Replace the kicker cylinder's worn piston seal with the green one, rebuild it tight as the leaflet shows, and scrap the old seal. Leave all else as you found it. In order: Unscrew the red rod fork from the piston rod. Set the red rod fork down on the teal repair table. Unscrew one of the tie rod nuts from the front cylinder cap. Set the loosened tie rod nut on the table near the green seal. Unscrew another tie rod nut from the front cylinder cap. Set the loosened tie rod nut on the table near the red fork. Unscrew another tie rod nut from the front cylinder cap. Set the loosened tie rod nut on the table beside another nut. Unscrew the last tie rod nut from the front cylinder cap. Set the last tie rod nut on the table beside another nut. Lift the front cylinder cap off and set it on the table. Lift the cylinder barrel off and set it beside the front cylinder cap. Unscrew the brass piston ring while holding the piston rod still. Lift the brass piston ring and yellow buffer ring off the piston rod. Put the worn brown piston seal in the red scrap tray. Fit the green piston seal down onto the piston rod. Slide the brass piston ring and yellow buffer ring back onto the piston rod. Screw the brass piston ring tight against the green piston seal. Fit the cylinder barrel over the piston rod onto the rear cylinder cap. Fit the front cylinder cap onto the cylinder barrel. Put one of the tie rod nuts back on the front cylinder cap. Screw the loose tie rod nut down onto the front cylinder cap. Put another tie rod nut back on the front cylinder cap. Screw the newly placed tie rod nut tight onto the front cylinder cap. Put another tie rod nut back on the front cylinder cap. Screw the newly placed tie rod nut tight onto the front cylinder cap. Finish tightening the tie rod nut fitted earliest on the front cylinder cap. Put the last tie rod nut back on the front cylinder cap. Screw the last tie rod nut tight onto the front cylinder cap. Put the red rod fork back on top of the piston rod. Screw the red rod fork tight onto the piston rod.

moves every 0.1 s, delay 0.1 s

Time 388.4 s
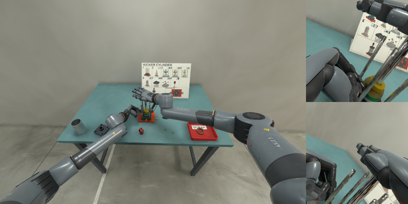C541 R484624389467589532439454564029t558603574i533642596m506653601r478644597e583576305 L480642386582550528532500405000t523459581i522465618m506456575r487460567e411609269 E500542

hold
Lt500499500i503470510
Li503469510
Li503468510
Li503466510
L520501511i503465510
L519501513i503464510
L519501513i503463511
L519501513i503462511
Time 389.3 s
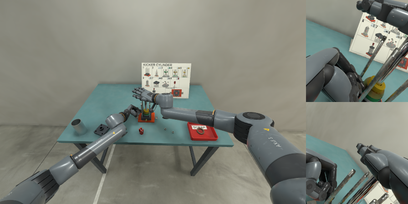C541 R484624390467589532439454564029t558603574i533642596m506653601r478644597e583575305 L480642386582550528532500405000t523459581i522466617m506456575r487460567e411608270 E500542

L519501513i503460511
Li504458512
Li504457512
Li504457511
